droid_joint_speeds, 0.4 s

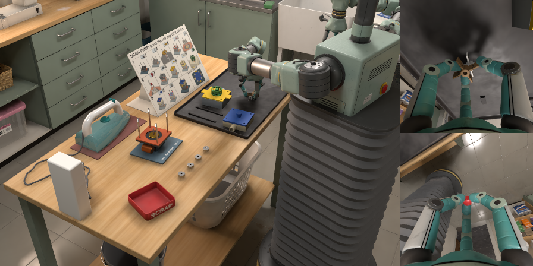R joints 102 82 -89 128 -124 123 -48, 334 -401 225, 0 0 -100, -63 -78 0, 9, tips 0 -11 146, 12 7 146, -10 7 147. L joints 79 -4 -98 64 -125 94 71, 523 -82 30, 0 0 -100, 86 50 0, 25, tips 0 30 146, 12 -10 143, -12 -10 143. Torso joints 432. Base. Camera -609 1332 1060, 60 -57 -57, -69 -72 0

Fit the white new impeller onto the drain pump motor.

[0.00, 0.00, 0.00, 0.00, 0.00, 0.00, 0.00, 1.00, 0.000, 0.000, 0.000, 0.000, 0.000, 0.000, 0.000, 0.000, 0.000, 0.00, 0.00, 0.00, 0.00, 0.00, 0.00, 0.00, 0.86, 0.000, 0.023, 0.010, 0.010, -0.016, 0.014, -0.021, -0.019, 0.014, 0.000, 0.000, 0.000, 0.000]
